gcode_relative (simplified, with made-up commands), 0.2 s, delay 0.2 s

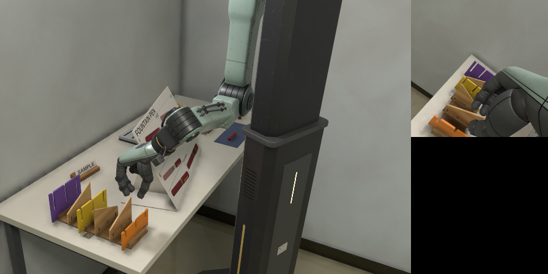R 56 397 168, 4 1 -100, 91 40 4, 18, tips 20 37 149, 31 75 150, 8 75 150, -14 49 80. Base. Camera -762 905 817, 66 -61 -45, -65 -75 6

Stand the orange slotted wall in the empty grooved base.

G91 G1 X-1.0 Y-0.2 Z-18.1 A0.0 B0.0 C0.0 S18.3
